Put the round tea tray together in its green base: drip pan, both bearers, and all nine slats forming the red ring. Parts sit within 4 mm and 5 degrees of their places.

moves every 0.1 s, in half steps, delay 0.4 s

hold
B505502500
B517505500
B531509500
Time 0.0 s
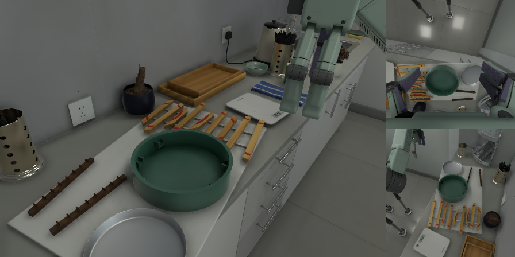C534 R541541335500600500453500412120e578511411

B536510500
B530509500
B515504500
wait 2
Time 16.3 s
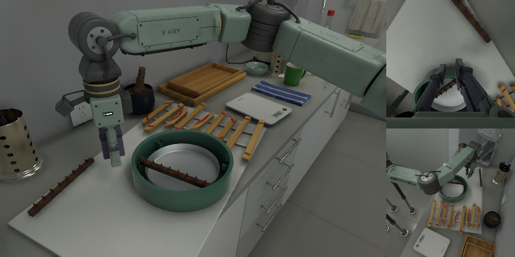C534 R458593364501600499457501590021e538536406

R453518499503464503500
R477514501501484502500
R492514501501496502500
hold
hold
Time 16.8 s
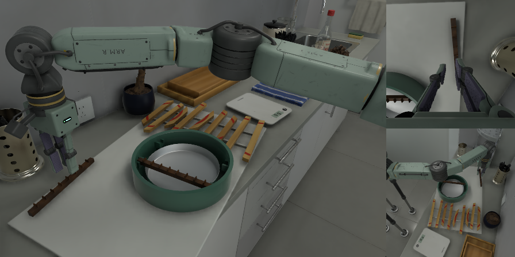C534 R433600364501600499410501544021e521543383

hold
R500510500
R500520500
R500530500
R500534500
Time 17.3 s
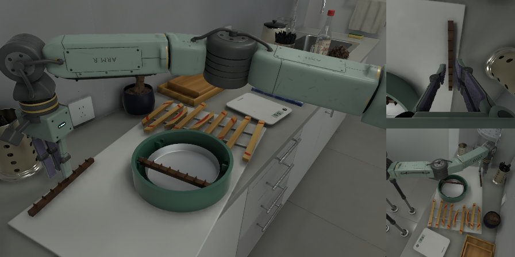C534 R430602364500600500407500537021e519545380

R500532500501498502500
R500524500501498502486
R500512500500500500500
hold
hold
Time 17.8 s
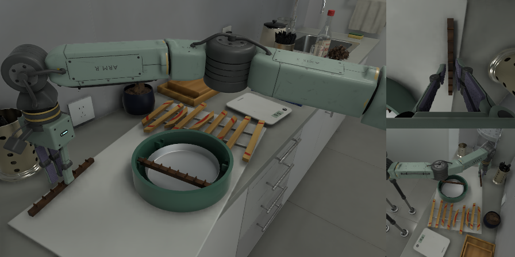C534 R430608364500600500407500537021e519547380

hold
hold
R500496500
R503488501500498500500
R512478504500494500500
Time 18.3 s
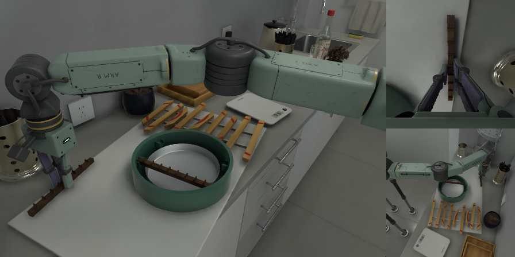C534 R430611364500600500407500537011e519549381

R531466511500482500500
R551458515500468500500
R575458521499456498500
R589464525499448498500
R594466530497444499500
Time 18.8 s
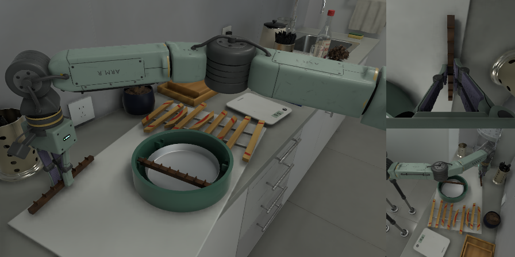C534 R431609364500600500406499535011e520548382

R596466529499444498500
R598472528499444496500
R598478528499442496500
R601486530499440498500
R601492530499440498500
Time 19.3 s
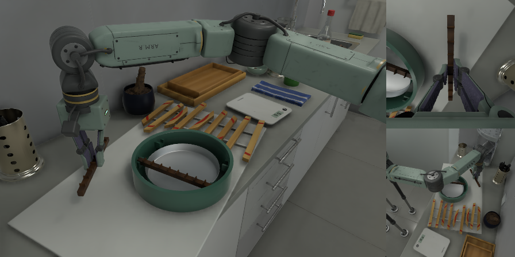C534 R448600369498600501400498501011e535541404

R603498531499440498500
R599500530499442498500
R596502529499442498500
R589500525499446498500
R565500518501460497500
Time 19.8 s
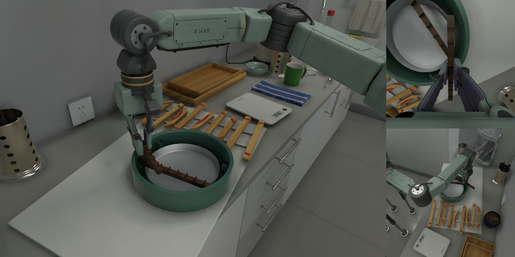C534 R477594377499600500416499445011e557538421

R540502512501476497500
R519508506499488498500
R507512502
hold
hold
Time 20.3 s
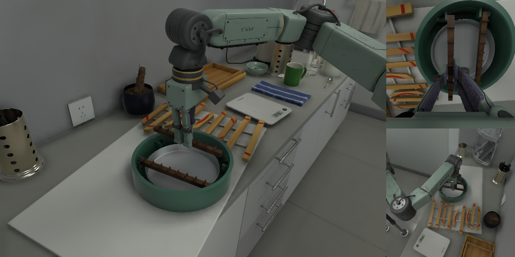C534 R500594384499600500450499413011e578540430

R500500500
hold
R500502500
R498510501499500498500
R496520499
R496528499499498498500
R500530500
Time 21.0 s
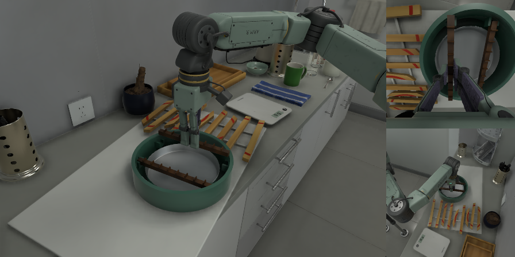C534 R502595385500600500454500411011e580542431

R500524500e498518501
R500518500e498518501
hold
hold
hold
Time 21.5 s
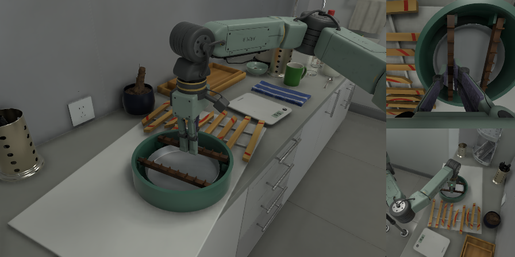C534 R502601385501600499455500411011e579544431

R500502500500500500510
R500502500500500500506
hold
hold
hold
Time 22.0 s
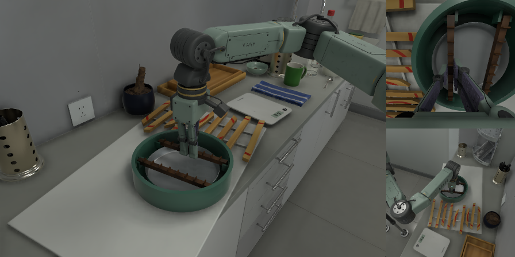C534 R502603385500600500455500411011e579547431

hold
R500482500
R503464501500502500503
R513446506500512500500
R526440515499526498505
R550458530500550500500
R575486542500572500504
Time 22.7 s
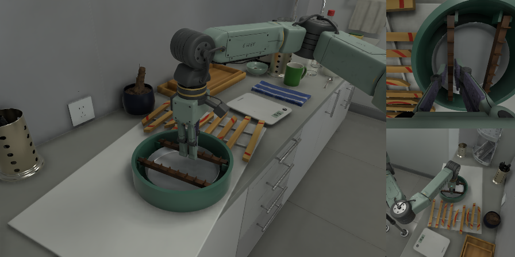C534 R502602385501600500455500411017e579546431

R592504554500586500500
R597510556499592498500
R596516554499592498500
R596520554501594497500
R590526550502588499500
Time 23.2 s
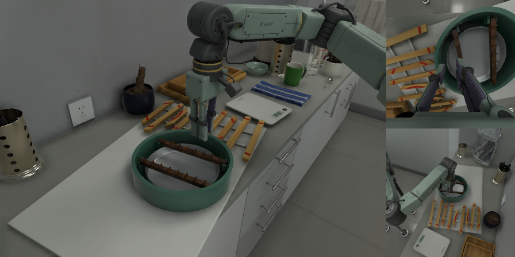C534 R512591391500600499427500431026e592540433

R584534548500582500500
R560530535499558498500
R539524521499538498500
R520520510
R508516504502506499500
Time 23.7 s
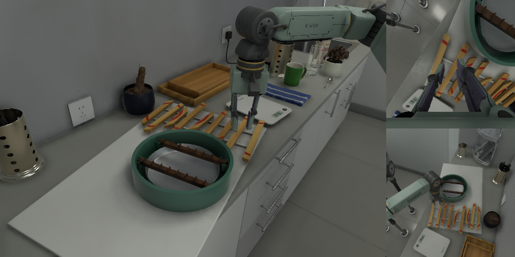C534 R538596405499600500400499509027e625539430

R500510500
hold
hold
hold
R498512501
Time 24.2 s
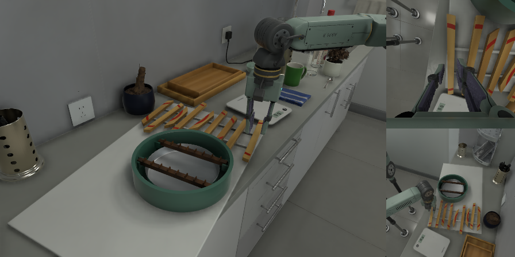C534 R547602411500600500408500539027e637541427

R498524501
R498532501498500501500
R501528502
R501518502
hold
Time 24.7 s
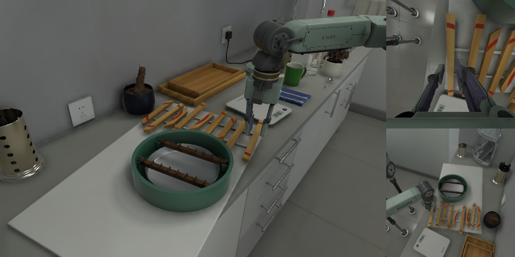C534 R547604410500600500408500539027e636541427

hold
R500500500500500500484
hold
hold
hold
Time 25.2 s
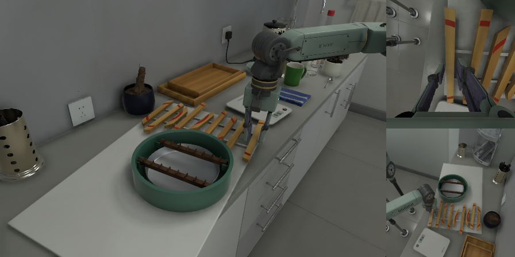C534 R547609411500600500408500539027e636544427

hold
hold
R500498500500500500492
R497486499
R494470496
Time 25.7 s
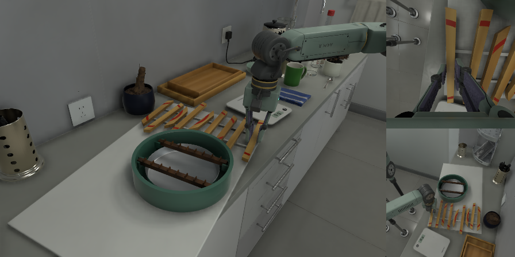C534 R547609411500600500408500539017e636544427

R481448487
R466434480
R445440468499502498500
R429454458
R415474448500504500500
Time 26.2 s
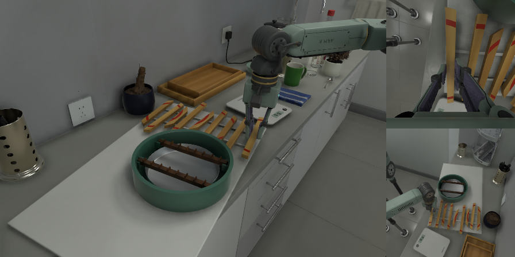C534 R546605410500600500408500540017e636543427

R410490444
R407498443501504502500
R408498444
R406496445501504502500
R408498444
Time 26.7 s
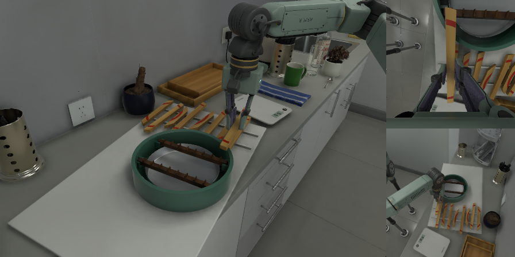C534 R529593399500600500409501542017e616534431

R410498446501502502500
R418498451501502502500
R442498465
R461500477
R482506491500502500500
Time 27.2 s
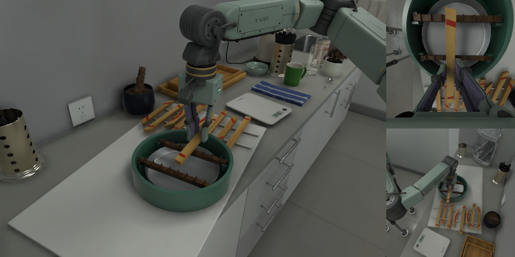C534 R504592384500600500410500544017e585530430

R495512497
hold
hold
R500500500
hold
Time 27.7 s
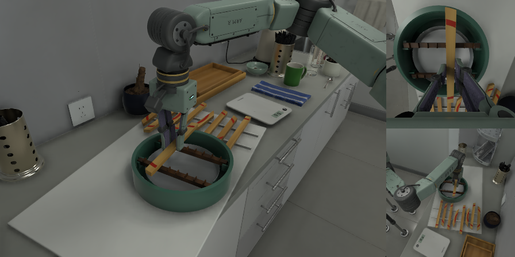C534 R492593378501600501411500546017e569530425

R500502500
R501508502499498503500
R501514502
R501520502
R500524500
R500522500
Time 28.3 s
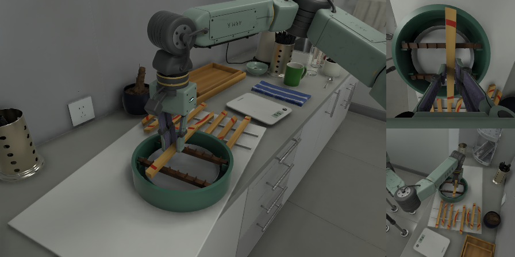C534 R492594377500600500411500545017e569531425

R500516500500500500510
R500506500500500500505
R500502500
R500500500
hold
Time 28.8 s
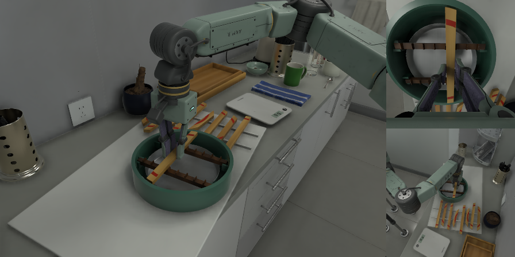C534 R492599378499600500411500545017e569533426

hold
R503486501
R506474506
R524466521
R544470538500500500503
R563482557
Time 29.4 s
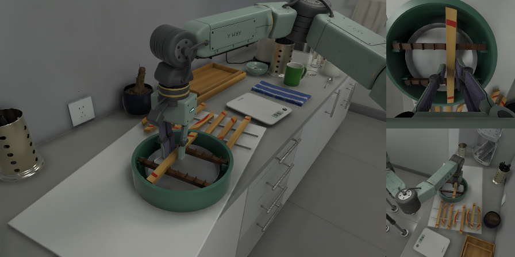C534 R492600378499600500411500545022e569534426

R578496571499500498503
R584504575
R586506575e611518516
R586510575
R584514573
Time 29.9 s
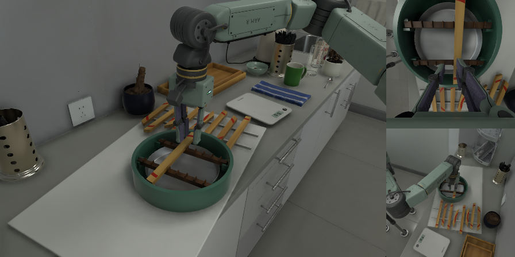C534 R503593387499600500411499545026e581531429

R581520572
R572524563
R551522546
R534518531502502499500
R515516514
